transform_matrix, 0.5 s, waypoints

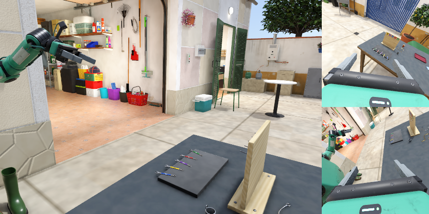R 379 -360 331, 41 83 -39, 76 -54 -35, 110. L 527 333 364, 86 -34 -39, -34 -94 6, 110. Camera 615 -552 388, 24 94 -24, 97 -24 1
right matrix: 0.499 0.764 0.408 0.379 0.155 -0.542 0.826 -0.360 0.853 -0.349 -0.389 0.331; gripper: 0.110
left matrix: 0.383 -0.344 0.857 0.527 -0.080 -0.937 -0.340 0.333 0.920 0.062 -0.387 0.364; gripper: 0.110

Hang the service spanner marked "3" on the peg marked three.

right matrix: 0.520 0.640 0.566 0.299 0.051 -0.685 0.727 -0.429 0.853 -0.349 -0.388 0.331
left matrix: 0.359 -0.525 0.772 0.582 -0.156 -0.849 -0.505 0.220 0.920 0.061 -0.387 0.364
